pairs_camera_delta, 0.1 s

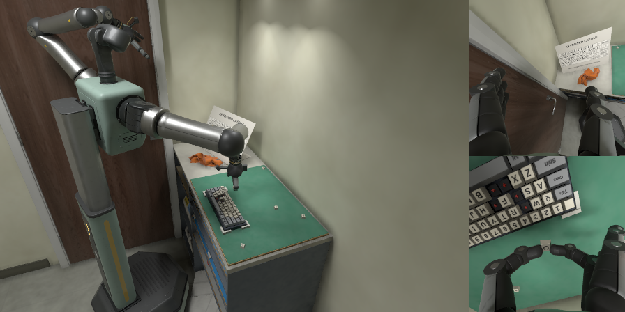R 2 156 1375, -2 85 52, -10 -52 85, 9, tips 0 -15 129, 23 96 135, 0 12 130, -23 93 137. L -470 -554 1389, 44 27 86, 47 75 -47, 126, tips 0 76 145, 23 -74 147, 0 -74 147, -23 -74 147. Base. Camera 871, 2 -88 -48

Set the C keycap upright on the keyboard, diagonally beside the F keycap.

R: position x=-23 y=+6 z=-14 rotation rx=-0.4 ry=+17.4 rz=+9.7 grip=-9 thumb thumb_x=+0 thumb_y=+2 thumb_z=-1 index index_x=+0 index_y=+1 index_z=+0 middle middle_x=+0 middle_y=-3 middle_z=-2 ring ring_x=+0 ring_y=+0 ring_z=+0 | L: position x=+0 y=+0 z=+0 rotation rx=+0.0 ry=+0.1 rz=-0.1 | base forward=+0 left=+0 turn_left=+0.0
